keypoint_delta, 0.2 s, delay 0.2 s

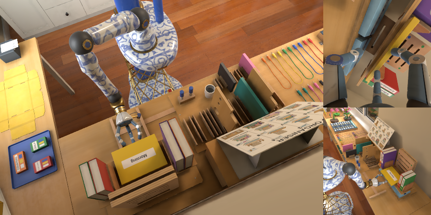R -234 1027 306, 38 18 -91, 8 -98 -16, 73, tips 0 -45 146, 39 22 147, -39 22 146. Base. Camera 1129, -8 90 42, 100 9 0

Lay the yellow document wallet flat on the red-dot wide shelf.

R512499470501508503503500499t500500500i500500500m500500500 B500500500
